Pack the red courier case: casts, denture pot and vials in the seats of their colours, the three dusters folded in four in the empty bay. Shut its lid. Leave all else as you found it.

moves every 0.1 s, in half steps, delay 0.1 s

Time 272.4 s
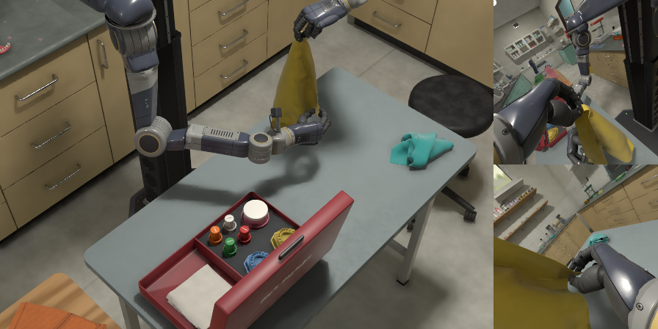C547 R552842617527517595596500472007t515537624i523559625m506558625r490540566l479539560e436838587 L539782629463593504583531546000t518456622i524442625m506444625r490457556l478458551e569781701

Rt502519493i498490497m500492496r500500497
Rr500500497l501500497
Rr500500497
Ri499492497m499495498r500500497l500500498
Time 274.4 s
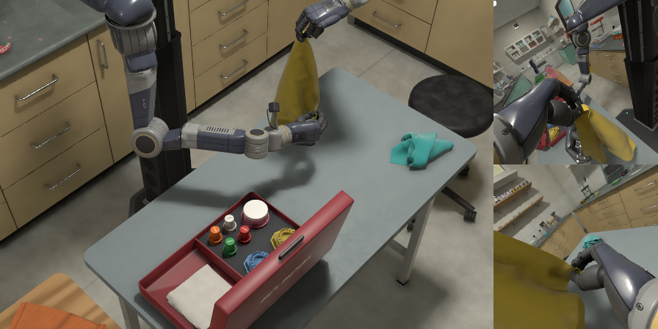C547 R550841613529529591595500470000t516545622i524556625m506553623r490543556l478542551e434838586 L540782629464593503583531546000t518456622i524442625m506444625r490457556l478458551e569781701

R469482453475506508500 L515500492499500496500
R468480451477504507500 L516498494e503488495
R469480453477504507500 L516498494499498498500e503488495
R472478456475506508500 L517498493497498497500
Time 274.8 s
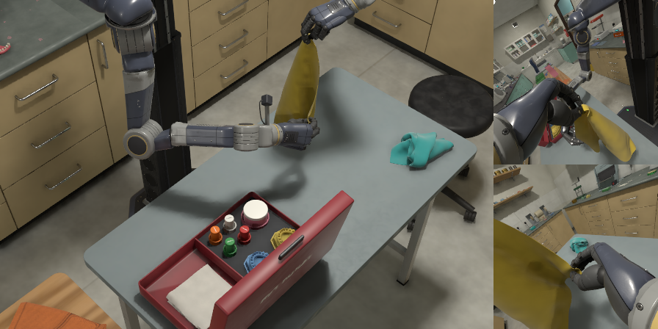C547 R544838602531547583594500465000t516545622i524556625m506553623r490543556l478542551e430837584 L544782627466594502584530546000t518456622i524442625m506444625r490457556l478458551e570780700

R473472457474506507500 L519500491498498494500
R474468459474504507500 L520500490498496494500
R474464459473506508500 L522500489498496494500
R473460460473506508500 L523500487498496494500
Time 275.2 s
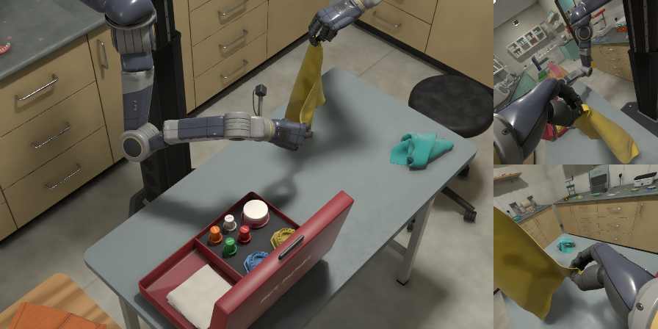C547 R538833592531564570592498461000t516545622i524556625m506553623r490543556l478542551e428836579 L549783625469595499583528548000t518456622i524442625m506444625r490457556l478458551e570778699

R473460460474506507500i498490497e500474455 L525502489498498494500
R477460462474506507500 L523502490498498494500
R480460465474506507500 L523502487498496494500
R485460468474506507500m499494498 L523504487499496496500e502490490
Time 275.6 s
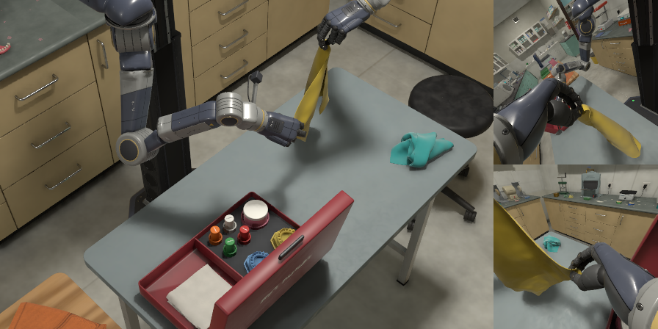C547 R533825582530579554590495457000t516545622i524555625m506553623r490543556l478542551e428831570 L556783622473596497583525549000t518456622i524442625m506444625r490457556l478458551e571777697

R492462473474506507500 L525508489499496496500e502488493
R496464477475506508500 L528512489499496496500
R497464476475508508500i498490496m500494497 L529516488498496494500
R500466476475508508500t502515494 L528520486498496494500
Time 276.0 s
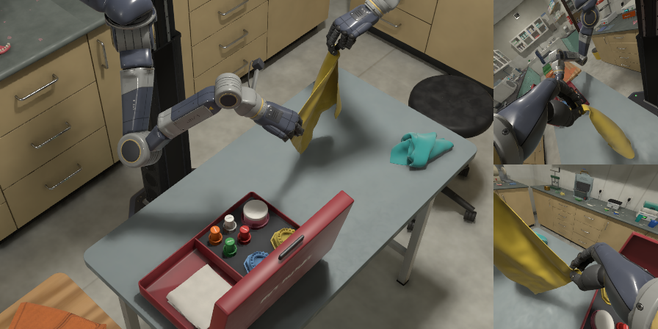C547 R532817575528589536588491454000t516544622i524555625m505552623r490543556l478542551e432823560 L562786619475597495583523551000t518456622i524443625m506444625r490457556l478458551e571775695

R501466477477508507500 L526520487499496496500
R500468479477508507500 L525520489499496496500
R501472483475508508500 L522522489499496496500
R504476486478508509500 L519524488499496496500
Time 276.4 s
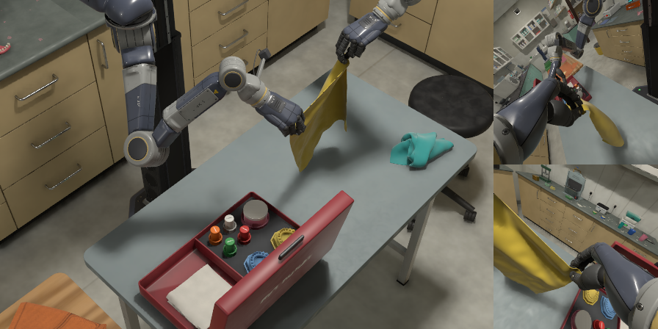C547 R532810569524595518586488450000t516545622i524555625m506552623r490543556l478542551e438814553 L569791616479598494582521554000t518456622i524443625m506444625r490457556l478458551e571776693

R506482489483506507500 L518524490497496497500
R505488490486506505500 L518528490496498495500
R506490492488508505500e519472486 L515530490498500494500e501504492
R506490492488506505500 L513532491e501500492
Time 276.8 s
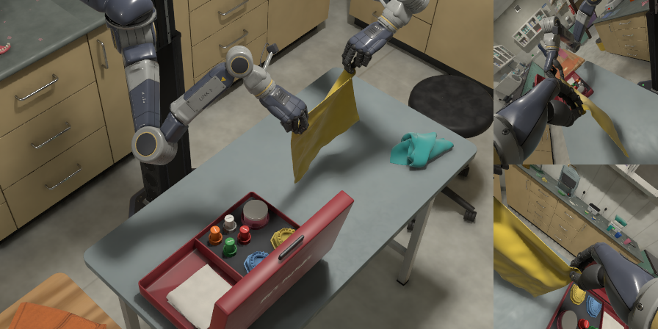C547 R534807566520598504584485447000t516545622i524555625m506552623r490543556l478542551e444807549 L573797613481598492581520555000t518456622i524443625m506444625r490457556l478458551e571778691

R506490492487506506500 L512530492499498496500
R506490495487506506500 L510526494499498496500
R503492497486506505500 L507520496499500496500
R502494499490506504500m500494497 L503514497499500496500
